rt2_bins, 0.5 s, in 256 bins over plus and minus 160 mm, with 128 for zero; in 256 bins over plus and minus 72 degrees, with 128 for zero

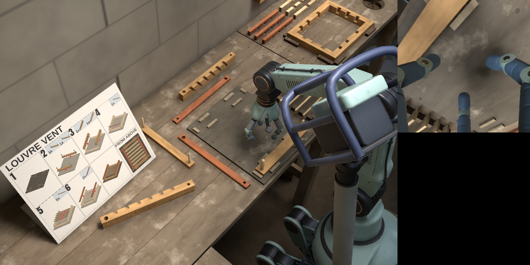R 343 -20 71, -3 1 -100, 98 19 -3, 66, tips 0 -42 147, 35 20 146, -35 21 146. Base. Camera -83 853 1260, 39 -49 -78, -78 -63 0

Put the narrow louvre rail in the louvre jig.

0 211 167 142 129 127 171 136 128 129 128 128 128 128 127 128 129 128 128 128
